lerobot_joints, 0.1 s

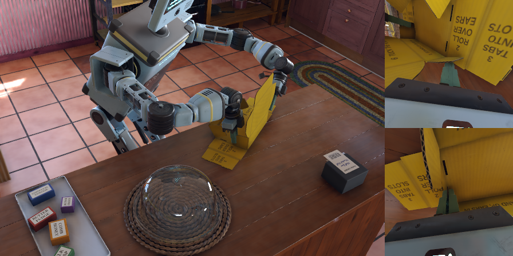R joints 117 32 -91 96 79 -83 65, 564 -135 32, 20 1 -98, 1 100 2, 3. L joints 106 37 -79 70 118 -67 21, 626 144 47, 3 -69 -72, 8 72 -69, 0. Torso joints 394. Base. Camera 936 -1363 1104, -33 71 -63, 89 45 5
{"right_j1.pos": 116.7, "right_j2.pos": 31.9, "right_j3.pos": -91.1, "right_j4.pos": 96.0, "right_j5.pos": 79.2, "right_j6.pos": -82.8, "right_j7.pos": 65.5, "right_grip.pos": 2, "left_j1.pos": 106.4, "left_j2.pos": 36.5, "left_j3.pos": -79.3, "left_j4.pos": 69.8, "left_j5.pos": 118.2, "left_j6.pos": -67.1, "left_j7.pos": 20.6, "left_grip.pos": 0, "t1.pos": 394.1, "forward.pos": 0.0, "left.pos": 0.0, "turn_left.pos": 0.0}

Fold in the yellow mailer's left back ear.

{"right_j1.pos": 115.6, "right_j2.pos": 31.7, "right_j3.pos": -91.6, "right_j4.pos": 95.1, "right_j5.pos": 78.7, "right_j6.pos": -81.7, "right_j7.pos": 64.8, "right_grip.pos": 4, "left_j1.pos": 106.9, "left_j2.pos": 41.1, "left_j3.pos": -81.3, "left_j4.pos": 83.3, "left_j5.pos": 110.9, "left_j6.pos": -59.8, "left_j7.pos": 27.6, "left_grip.pos": 0, "t1.pos": 393.6, "forward.pos": 0.0, "left.pos": 0.1, "turn_left.pos": 0.0}
